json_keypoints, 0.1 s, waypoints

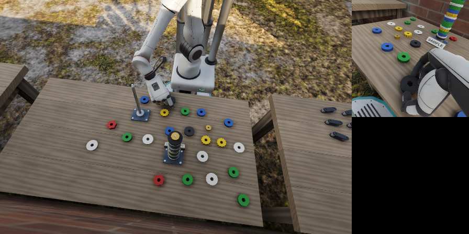R 330 -88 7, -17 38 -91, 91 41 0, 31, tips 22 30 160, 23 103 162, 9 61 97, -14 57 87, -30 57 78. Base. Camera 922 -24 853, -49 -2 -87, -11 99 4
{"arm": {"points": [349.7, -134.0, 115.5, 306.7, -98.2, 6.4, 352.9, -77.7, 6.6], "thumb": [22.2, 30.2, 160.1], "index": [22.7, 102.8, 162.4], "middle": [8.8, 61.3, 96.7], "ring": [-13.9, 57.1, 86.8], "little": [-29.7, 57.3, 78.3]}, "base": [0.0, 0.0, 0.000]}

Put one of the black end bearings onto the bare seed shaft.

{"arm": {"points": [349.7, -133.8, 135.3, 313.5, -95.3, 26.2, 346.1, -80.8, 26.3], "thumb": [23.3, 40.0, 157.8], "index": [24.0, 93.9, 159.8], "middle": [8.8, 61.3, 92.6], "ring": [-13.8, 58.6, 81.7], "little": [-29.9, 58.7, 74.4]}, "base": [-0.1, -0.2, 0.000]}
